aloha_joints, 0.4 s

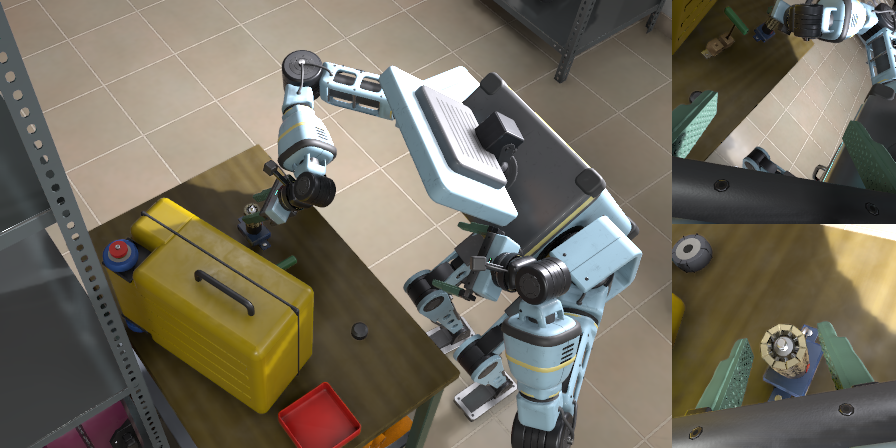R joints 129 56 -101 126 -134 107 117, 528 -354 103, 46 -57 -68, -77 -64 1, 57. L joints 110 37 -13 136 -70 92 53, 342 116 376, 20 -81 -55, -77 -47 42, 110. Torso joints 247. Base. Camera 1002 673 1630, -33 -48 -82, -85 53 4
[1.920, 0.650, -0.225, 2.375, -1.227, 1.599, 0.932, 1.00, 2.259, 0.982, -1.754, 2.204, -2.344, 1.859, 2.040, 0.52, 0.247, 0.000, 0.000, 0.000]

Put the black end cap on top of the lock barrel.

[1.930, 0.648, -0.226, 2.371, -1.223, 1.600, 0.936, 1.00, 2.399, 0.875, -1.790, 2.266, -2.097, 1.866, 2.165, 0.52, 0.244, 0.000, 0.000, 0.000]
